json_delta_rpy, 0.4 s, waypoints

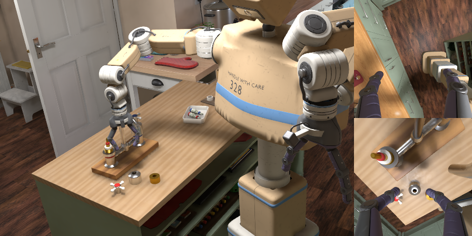R 322 -492 145, 0 -1 -100, -94 34 0, 57, tips 0 -37 146, 0 36 146. L 366 455 483, 2 0 -100, 0 -100 0, 126, tips 0 75 146, 0 -74 147. Base. Camera 968 905 1015, -49 -75 -45, -81 58 -10

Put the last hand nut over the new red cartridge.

{"right": {"position": {"x": -36.5, "y": 78.5, "z": -58.6}, "rotation": {"roll": 0.4, "pitch": -0.2, "yaw": 28.1}, "thumb": {"thumb_x": 0.0, "thumb_y": -0.2, "thumb_z": 0.0}, "index": {"index_x": 0.0, "index_y": 0.5, "index_z": -0.3}}, "left": {"position": {"x": 0.2, "y": 0.1, "z": -0.1}}}
